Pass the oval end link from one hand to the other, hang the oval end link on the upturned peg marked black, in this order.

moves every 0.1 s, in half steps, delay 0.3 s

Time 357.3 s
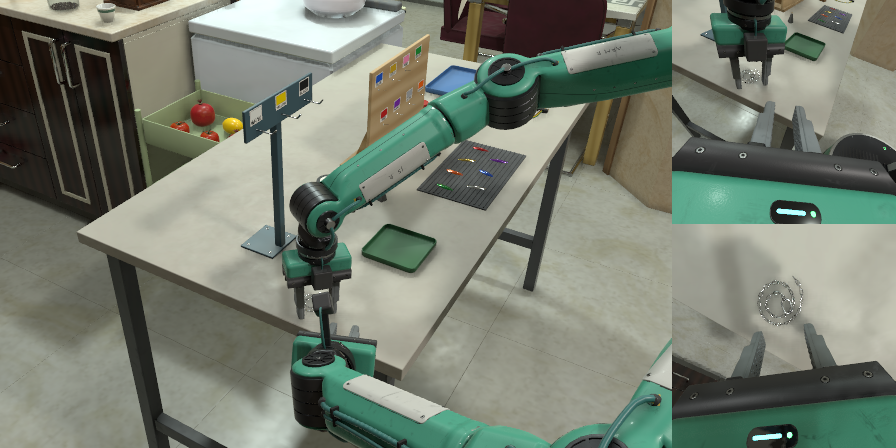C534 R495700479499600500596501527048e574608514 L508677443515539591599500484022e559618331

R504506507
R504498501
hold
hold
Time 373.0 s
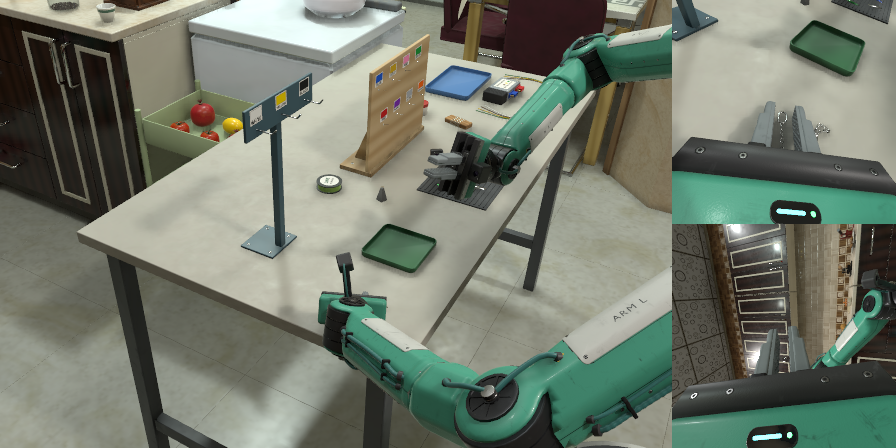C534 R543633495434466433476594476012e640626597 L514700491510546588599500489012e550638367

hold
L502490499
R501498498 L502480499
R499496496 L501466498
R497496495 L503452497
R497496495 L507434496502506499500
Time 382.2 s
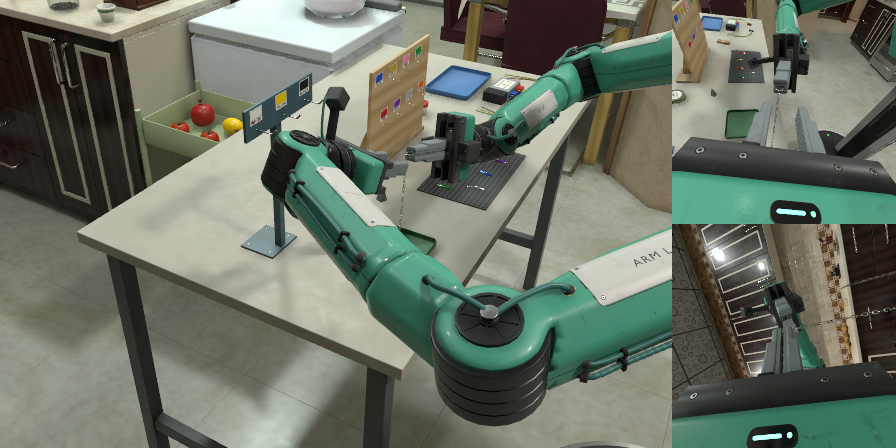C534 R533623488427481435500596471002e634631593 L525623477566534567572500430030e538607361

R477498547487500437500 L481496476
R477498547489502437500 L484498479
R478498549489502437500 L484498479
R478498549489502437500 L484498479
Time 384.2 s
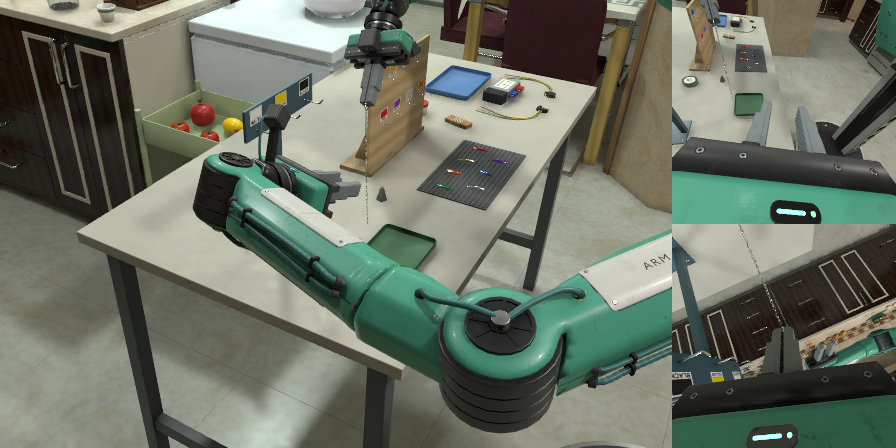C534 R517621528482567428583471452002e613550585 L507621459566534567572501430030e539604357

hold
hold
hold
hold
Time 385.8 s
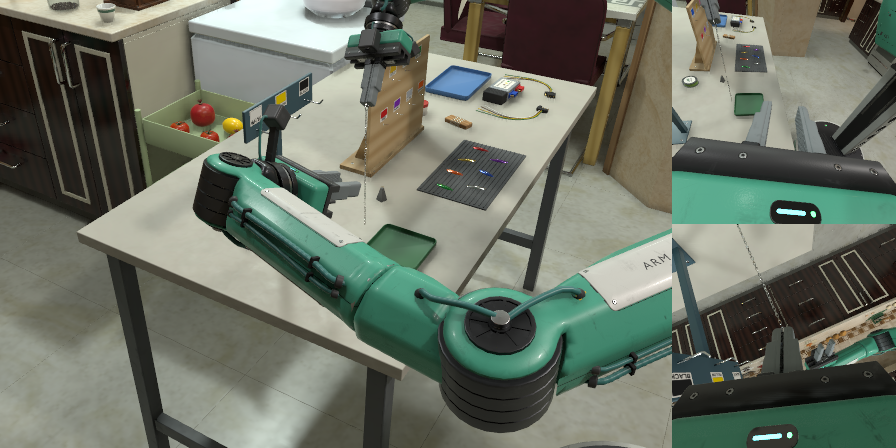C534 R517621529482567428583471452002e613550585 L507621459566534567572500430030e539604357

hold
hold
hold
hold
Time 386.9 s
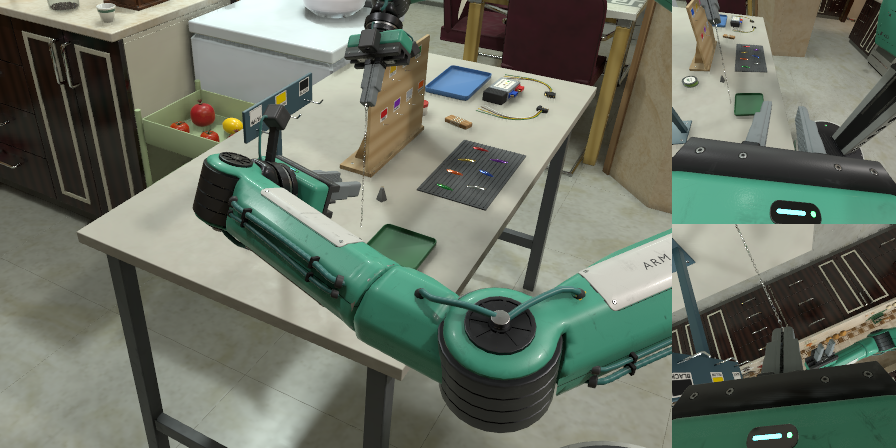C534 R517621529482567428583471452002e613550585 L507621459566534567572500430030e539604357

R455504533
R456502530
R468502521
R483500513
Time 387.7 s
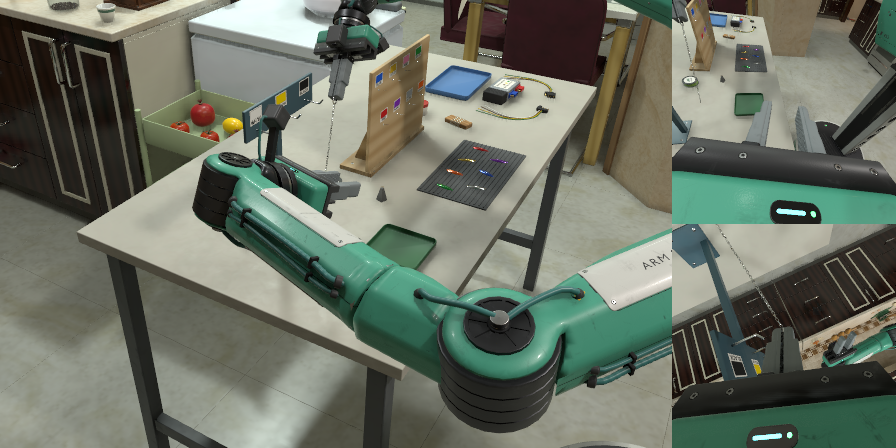C534 R502622538482567428582471452002e604562581 L507621459566534567571500430030e539604357

hold
hold
R502500501
R502502501
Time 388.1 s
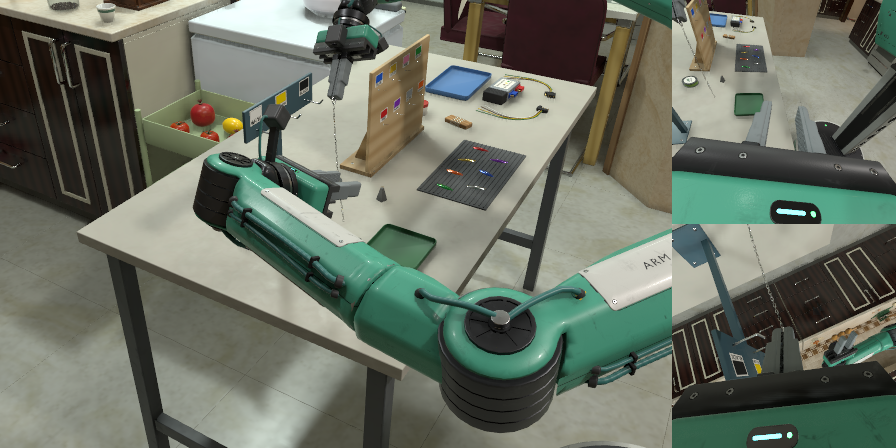C534 R502623538482567428582471452002e603563581 L507621459566534567572500430030e539604357

hold
hold
hold
hold
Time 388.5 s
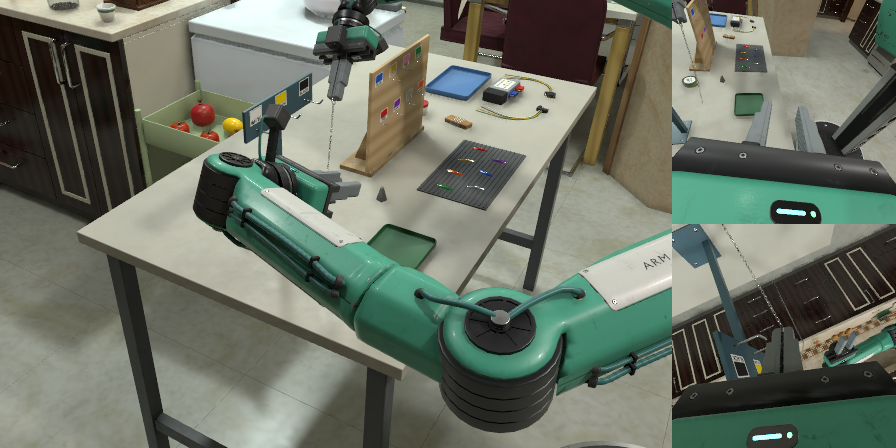C534 R502623538482567428582471452002e603563581 L507621459566534567571500430030e539604357

hold
hold
hold
hold
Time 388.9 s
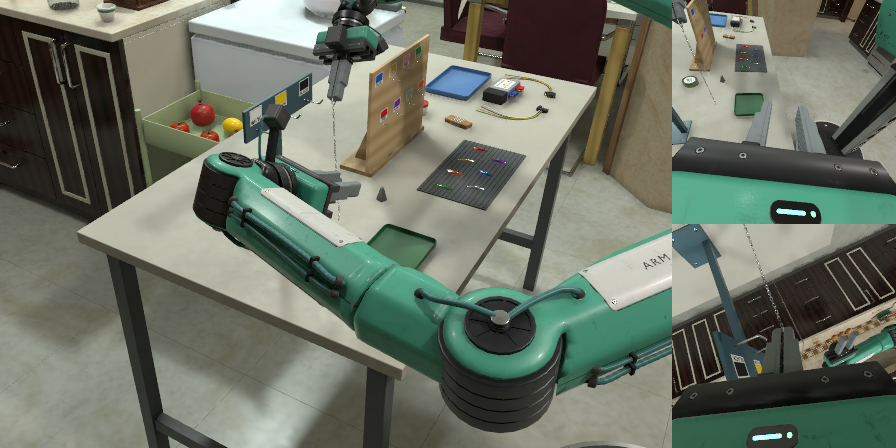C534 R502623538482567428582471452002e603563581 L507621459566534567571500430030e539604357

hold
hold
hold
hold
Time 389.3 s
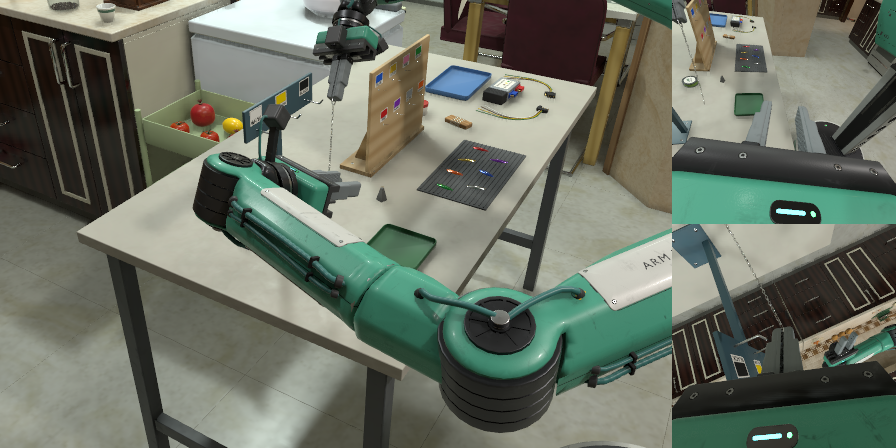C534 R502623538482567428582471452002e603563581 L507621459566534567571500430030e539604357

hold
hold
hold
hold
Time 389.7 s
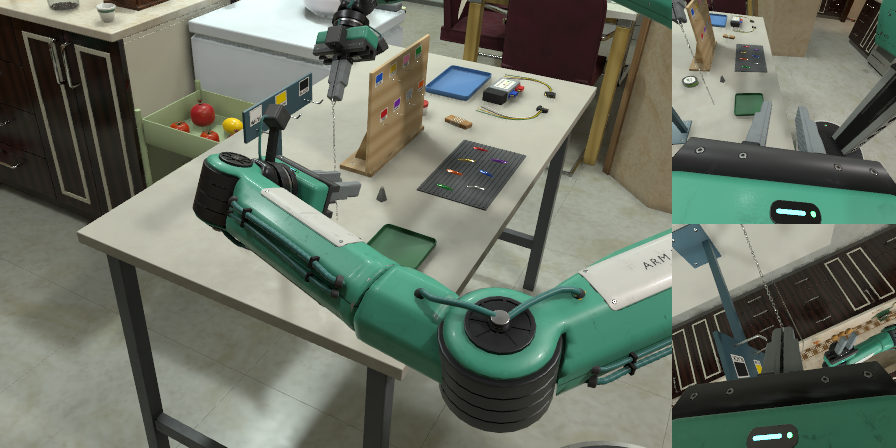C534 R502623538482567428582471452002e603563581 L507621459566534567571500430030e539604357

hold
hold
hold
hold
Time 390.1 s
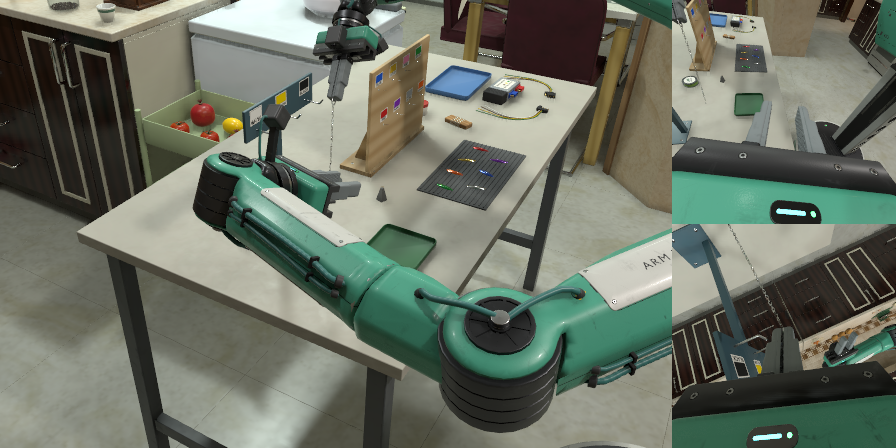C534 R502623538482567428582471452002e603563581 L507621459566534567571500430030e539604357

hold
hold
hold
hold
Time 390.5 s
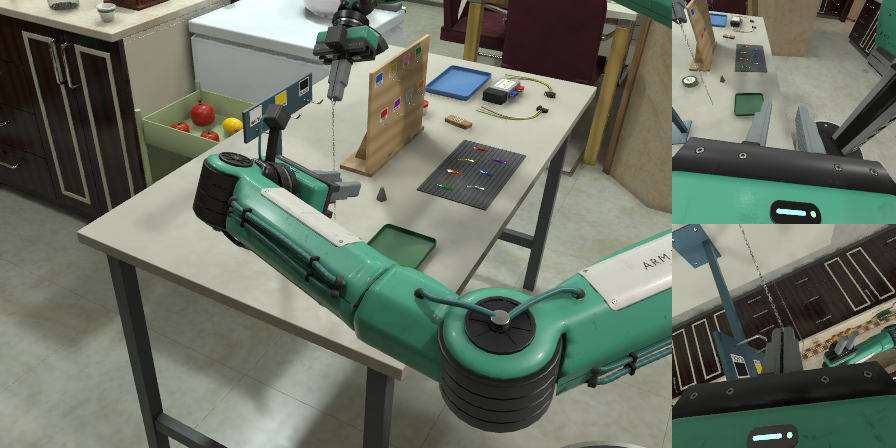C534 R502623538482567428582471452002e603563581 L507621459566534567571500430030e539604357

hold
hold
hold
hold
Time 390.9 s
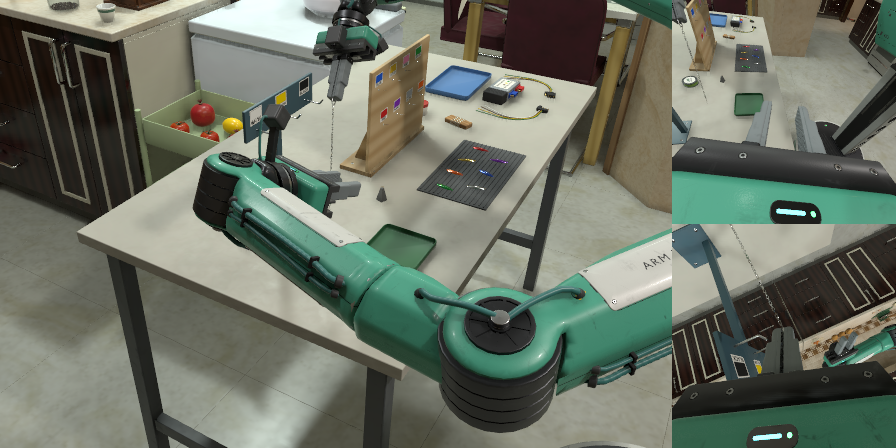C534 R502623538482567428582471452002e603563581 L507621459566534567571500430030e539604357

hold
hold
hold
hold
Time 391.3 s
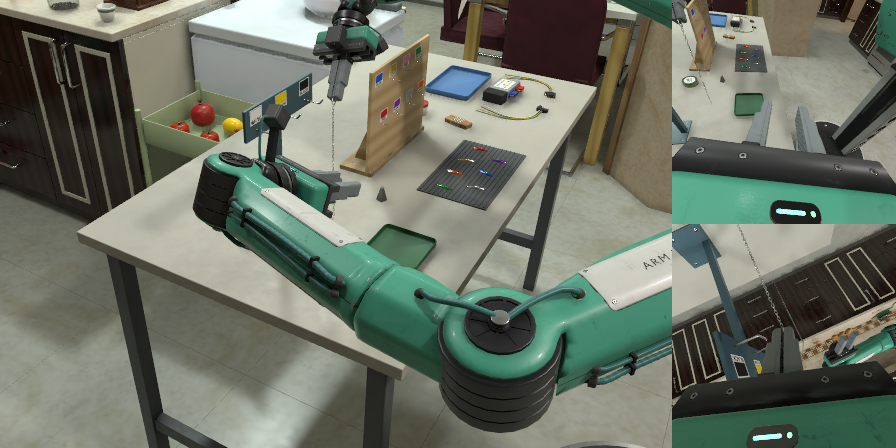C534 R502623538482567428582471452002e603563581 L507621459566534567571500430030e539604357

hold
hold
hold
hold
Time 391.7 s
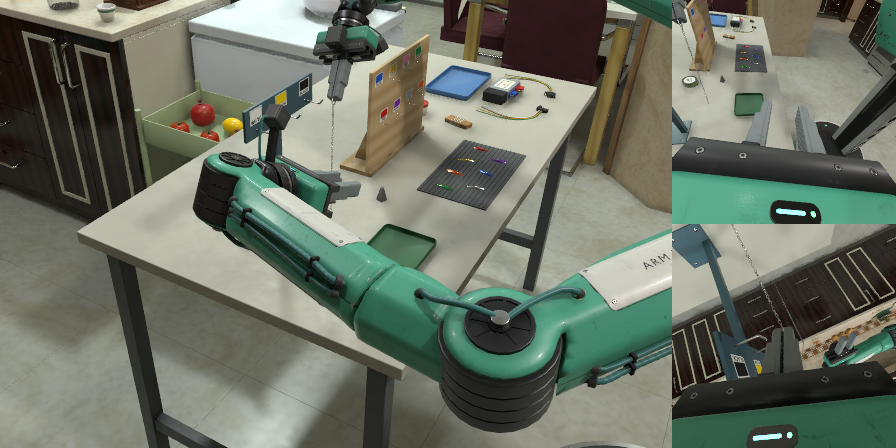C534 R502623538482567428582471452002e603563581 L507621459566534567571500430030e539604357

hold
hold
hold
hold
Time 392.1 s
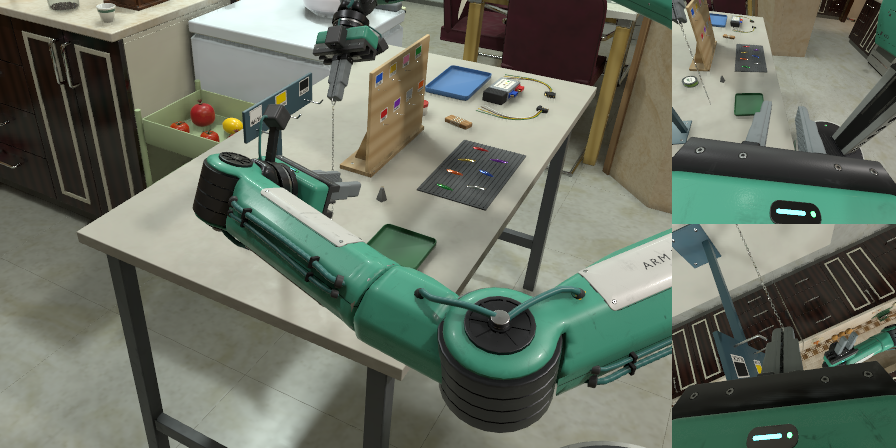C534 R502623538482567428582471452002e603563581 L507621459566534567571500430030e539604357

hold
hold
hold
hold
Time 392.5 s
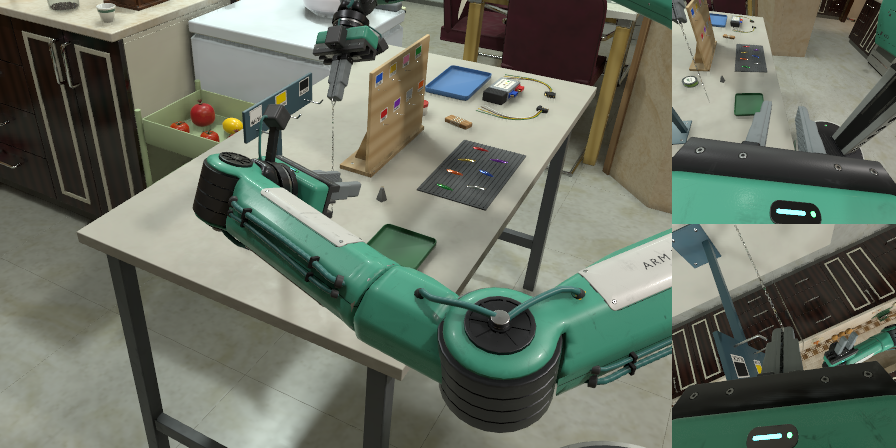C534 R502623538482567428582471452002e603563581 L507621459566534567571500430030e539604357

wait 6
R500496500502500499500
R496494501
R492494502
R493496504499498498500
R495498503
R495500503500500500500
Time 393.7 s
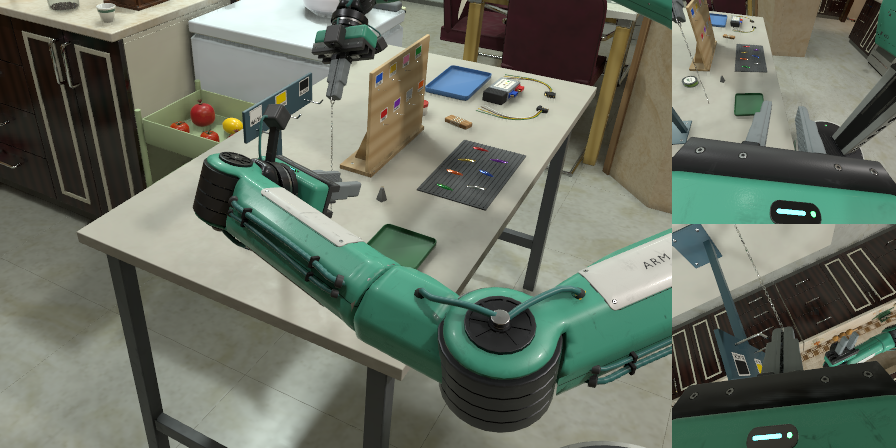C534 R502623539482568429582471451002e602563580 L507621459566534567571500430030e539604357

R495500505
R495500505
R495502505
R495502503
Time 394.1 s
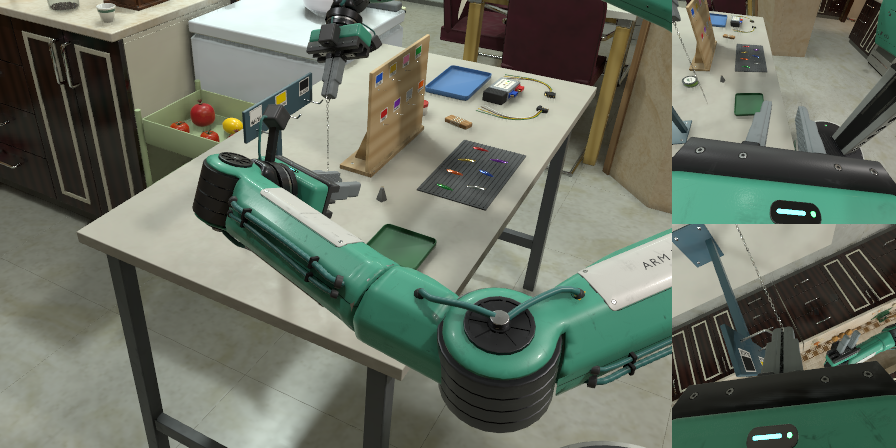C534 R500622539483568428583470452002e600564579 L507621459566534567572500430030e539604357

R495502505
R497502505
R498502507
R498504507
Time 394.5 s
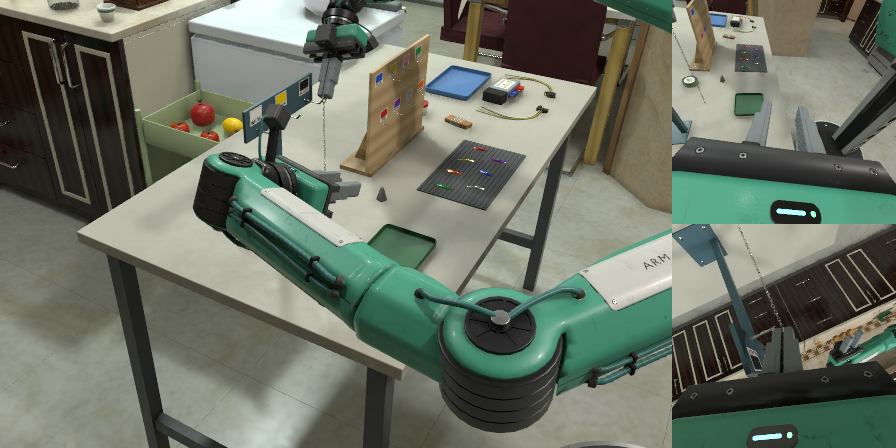C534 R497623541483568429582470452002e599566577 L507621459566534567572500430030e539604357

R500500506
R502496508
R504498499
R502498499
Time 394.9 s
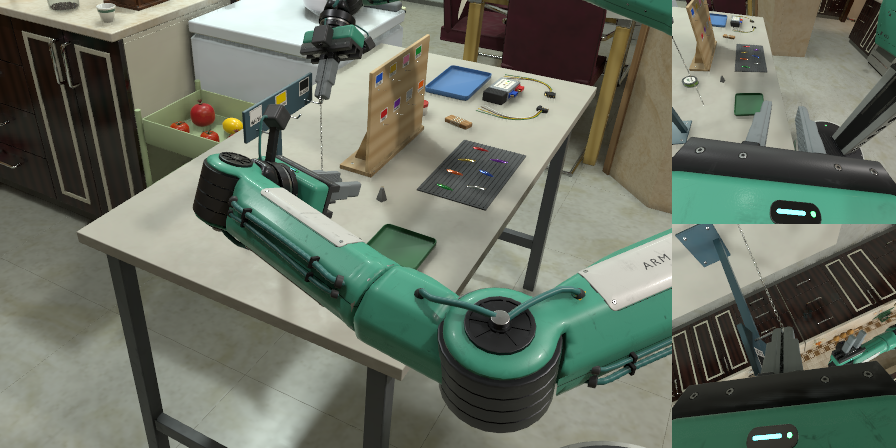C534 R496624542483568429582470452002e597568576 L507621459566534567572500430030e539604357

hold
hold
hold
hold
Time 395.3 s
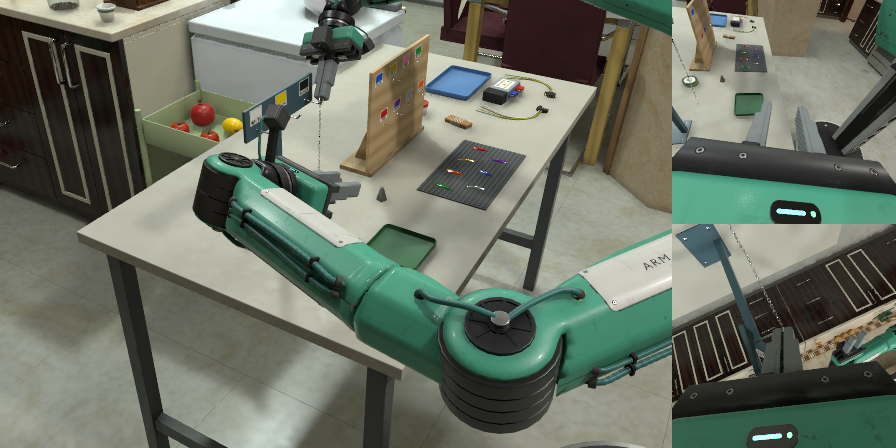C534 R496624542483568429582470452002e597568576 L507621459566534567572500430030e539604357

hold
hold
R504498501500500500511
hold
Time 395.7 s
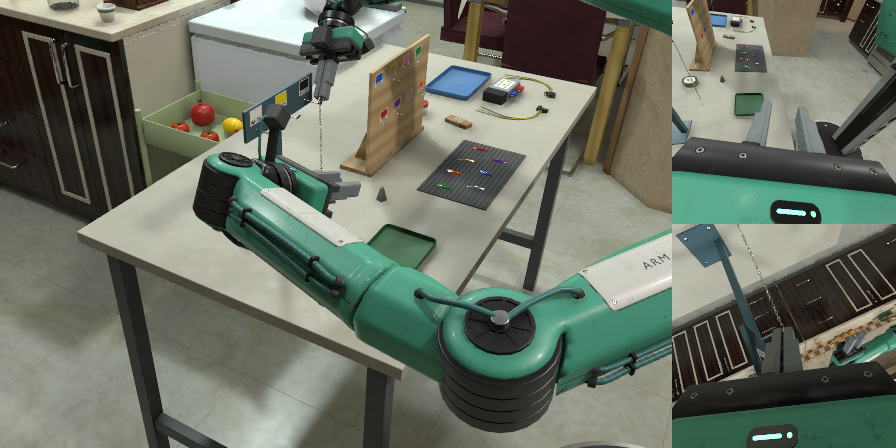C534 R496625542483568429582470452002e597568576 L507621459566534567571500430030e539604357

R502498501
hold
hold
R504496501
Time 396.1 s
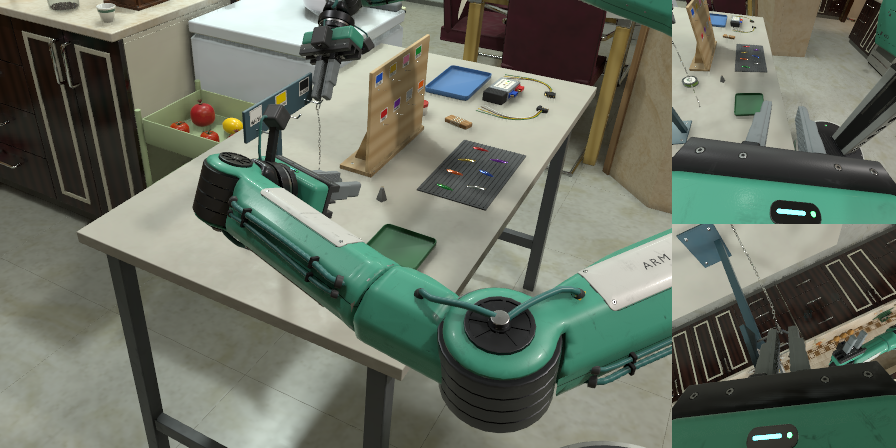C534 R496625542483568429582470452012e597568576 L507621459566534567571500430030e539604357

R505492505
R512486505
R519480501
R531474492
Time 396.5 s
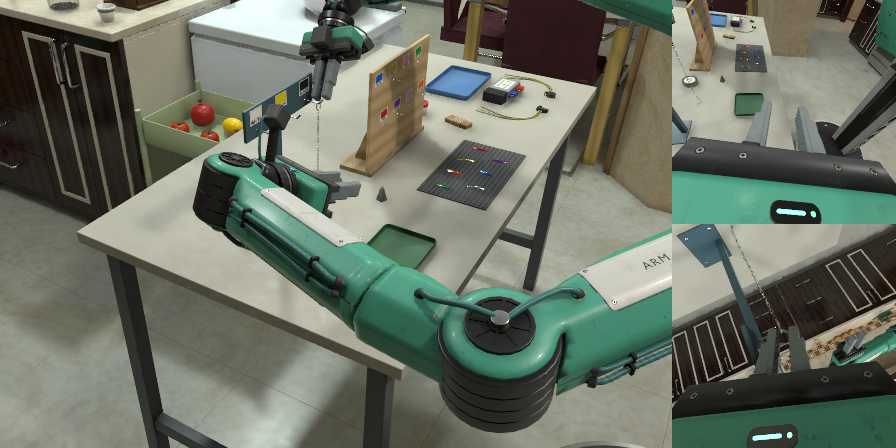C534 R496624543483568429582470452013e597568576 L507621459566534567571500430030e539604357

R541468483
R552464470
R557464458
R555468458501500502500e538460517
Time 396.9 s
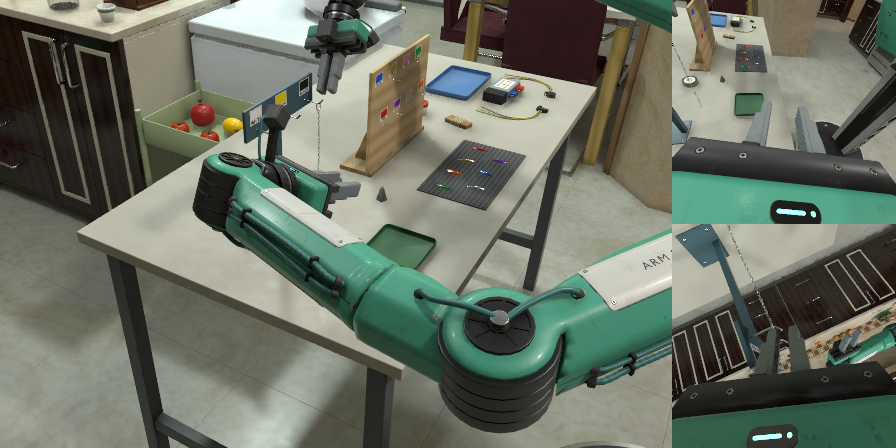C534 R499621542483568429582470452013e601565579 L507621459566534567571500430030e539604357

R550472464
R538478473
R526486483
R514492490
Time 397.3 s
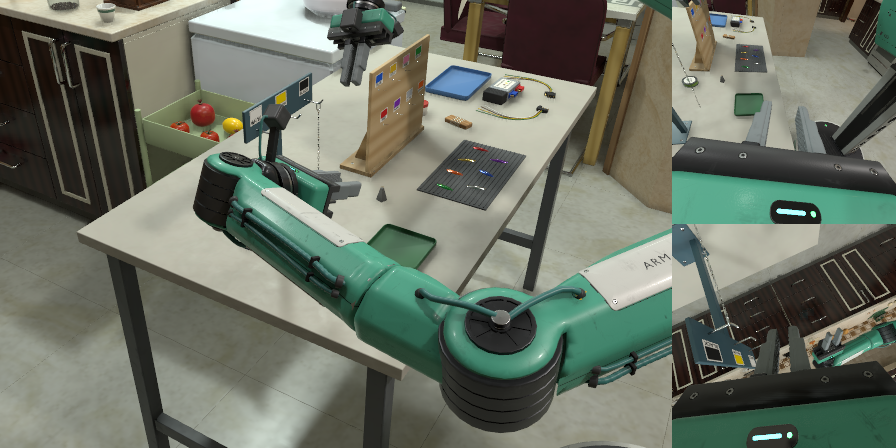C534 R511614535482568429582471452013e611555585 L507621459566534567571500430030e539604357

hold
hold
hold
hold
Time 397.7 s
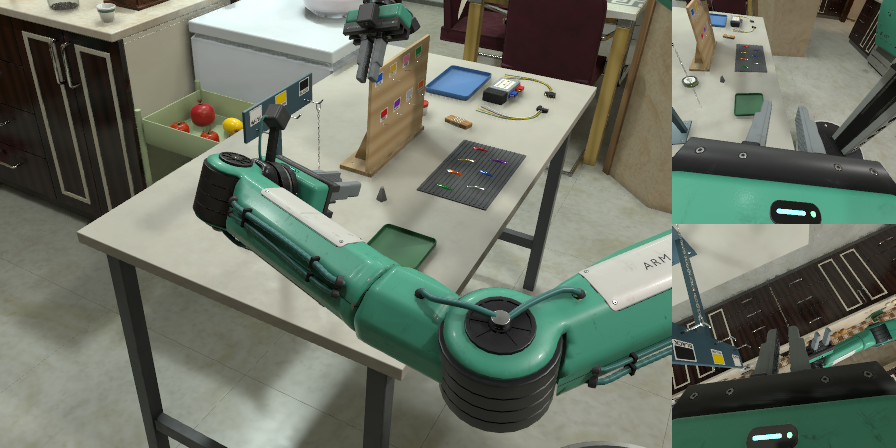C534 R516611530482568429582471451013e615551587 L507621459566534567571500430030e539604357

hold
hold
hold
hold
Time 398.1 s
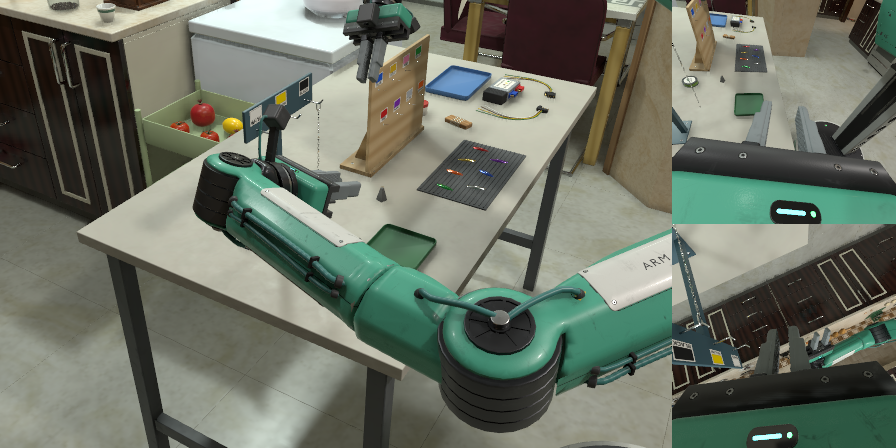C534 R516611530482568429582471452013e615551587 L507621459566534567571500430030e539604357

hold
hold
hold
hold
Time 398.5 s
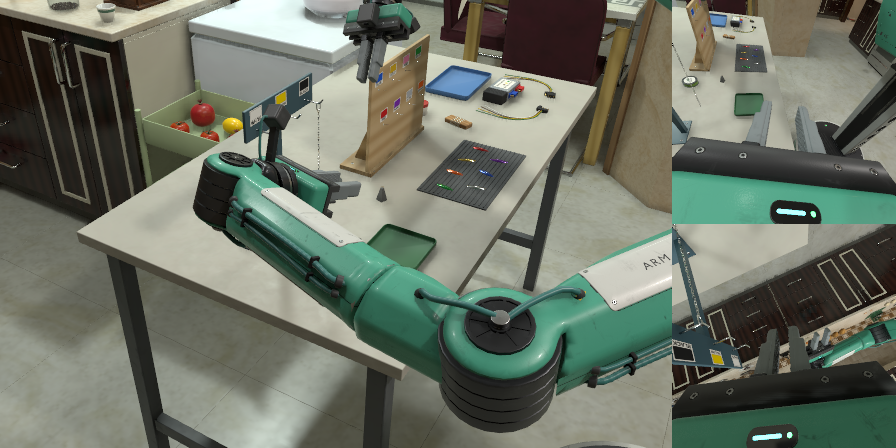C534 R516611530482568429582471452013e615551587 L507621459566534567571500430030e539604357

done
